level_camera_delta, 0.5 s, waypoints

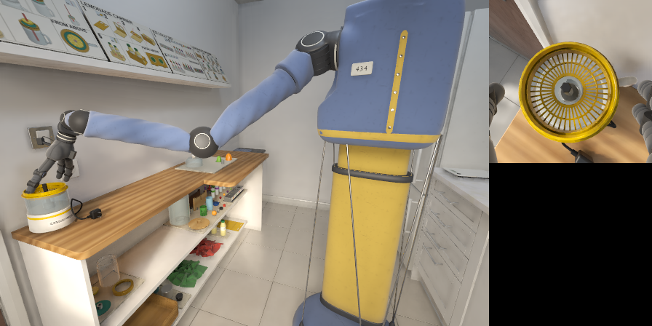R -767 295 838, -45 89 -13, -13 7 99, 152, tips 0 -89 176, 15 88 178, -15 88 178. Base. Camera 1328, 0 26 97, 100 0 0

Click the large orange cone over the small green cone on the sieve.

R519463505500500500500t500499500i500500500m500500500 B500500500
